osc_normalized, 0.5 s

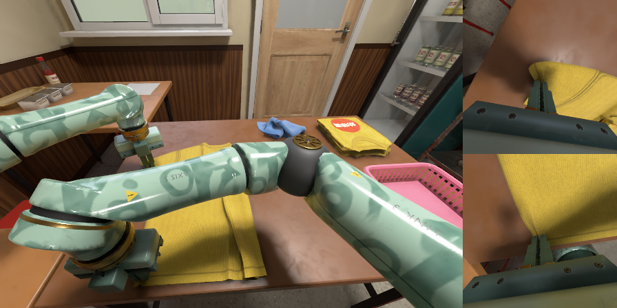R 382 150 14, 0 0 -100, -1 -100 0, 4. L 677 207 15, 1 1 -100, 40 -91 0, 3. Base. Head -6 40. Camera 263 -9 393, 76 -8 -64, -10 -99 0

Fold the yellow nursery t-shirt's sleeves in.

[-0.002, 0.043, 0.014, 0.000, 0.000, 0.000, 0.88, -0.003, 0.050, 0.013, 0.000, 0.000, 0.000, 0.90, 0.000, 0.000, 0.000, 0.000, 0.000]
